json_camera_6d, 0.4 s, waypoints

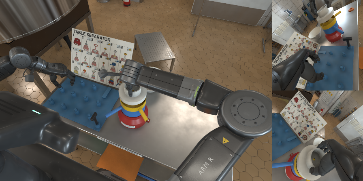R -22 -19 709, -1 60 80, 4 -80 60, 69, tips 15 4 124, 21 87 126, 4 89 125, -12 84 121, -28 85 110. L -355 -33 797, -1 60 80, -92 30 -24, 42, tips 15 -18 125, 23 -75 126, 6 -75 125, -10 -40 66, -22 -39 59. Base. Camera 810, 1 -61 -79
{"right": {"position": [-0.022, -0.019, 0.709], "rotation": [-0.999, -0.038, 0.022, 0.044, -0.796, 0.604], "gripper": 0.069, "thumb": [0.015, 0.004, 0.124], "index": [0.021, 0.087, 0.126], "middle": [0.004, 0.089, 0.125], "ring": [-0.012, 0.084, 0.121], "little": [-0.028, 0.085, 0.110]}, "left": {"position": [-0.355, -0.033, 0.797], "rotation": [0.381, 0.739, -0.556, -0.924, 0.300, -0.235], "gripper": 0.042, "thumb": [0.015, -0.018, 0.125], "index": [0.023, -0.075, 0.126], "middle": [0.006, -0.075, 0.125], "ring": [-0.010, -0.040, 0.066], "little": [-0.022, -0.039, 0.059]}, "base": [0.000, 0.000, 0.000]}

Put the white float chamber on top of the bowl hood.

{"right": {"position": [-0.022, -0.019, 0.711], "rotation": [-0.999, -0.034, 0.027, 0.044, -0.793, 0.608], "gripper": 0.055, "thumb": [0.015, 0.015, 0.124], "index": [0.021, 0.083, 0.126], "middle": [0.004, 0.085, 0.124], "ring": [-0.012, 0.083, 0.121], "little": [-0.028, 0.085, 0.110]}, "left": {"position": [-0.354, -0.033, 0.797], "rotation": [0.381, 0.739, -0.555, -0.924, 0.300, -0.235], "gripper": 0.042, "thumb": [0.015, -0.018, 0.124], "index": [0.023, -0.075, 0.126], "middle": [0.006, -0.075, 0.125], "ring": [-0.010, -0.040, 0.065], "little": [-0.021, -0.039, 0.059]}, "base": [0.000, 0.000, 0.000]}
